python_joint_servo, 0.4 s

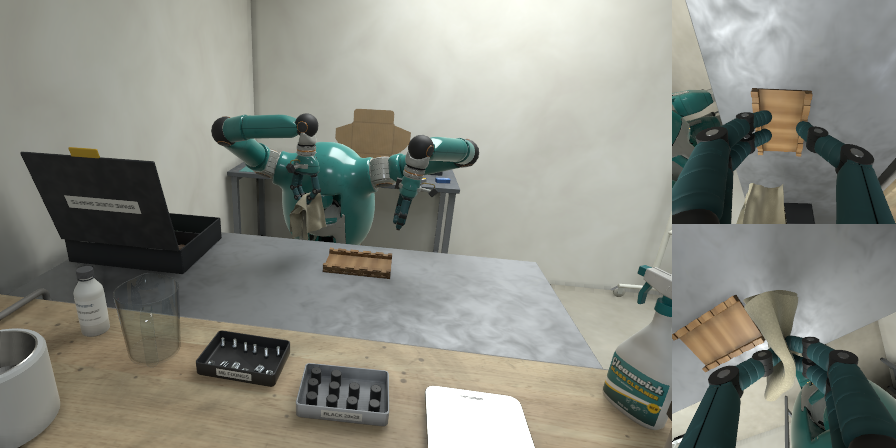R joints 144 44 -79 93 -60 96 16, 429 12 197, -1 0 -100, -41 -91 0, 0, tips 0 -8 144, 12 8 145, -12 9 145. L joints 144 96 -98 104 -59 92 38, 464 314 163, 0 -17 -98, 100 1 0, 26, tips 0 22 145, 12 -21 147, -12 -21 146. Torso joints 373. Base. Camera 1712 325 621, -92 -15 -36, -18 98 3
right.servo_j([2.518, 0.776, -1.376, 1.624, -1.040, 1.672, 0.284])
right.gripper.move(0.000)
right.move_thumb(0.000, -0.008, 0.144)
right.move_index(0.012, 0.008, 0.145)
right.move_middle(-0.012, 0.009, 0.145)
left.servo_j([2.510, 1.677, -1.706, 1.808, -1.037, 1.609, 0.665])
left.gripper.move(0.026)
left.move_thumb(0.000, 0.022, 0.145)
left.move_index(0.012, -0.021, 0.147)
left.move_middle(-0.012, -0.021, 0.146)
torso.move(0.373)
base.move(0.000, 0.000, 0.000)

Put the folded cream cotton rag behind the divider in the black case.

right.servo_j([2.518, 0.775, -1.377, 1.623, -1.041, 1.672, 0.283])
right.move_thumb(0.000, -0.002, 0.141)
right.move_index(0.012, 0.004, 0.143)
right.move_middle(-0.012, 0.003, 0.143)
left.servo_j([2.509, 1.675, -1.706, 1.807, -1.037, 1.608, 0.664])
left.gripper.move(0.027)
left.move_thumb(0.000, 0.023, 0.145)
base.move(-0.009, -0.045, 0.000)
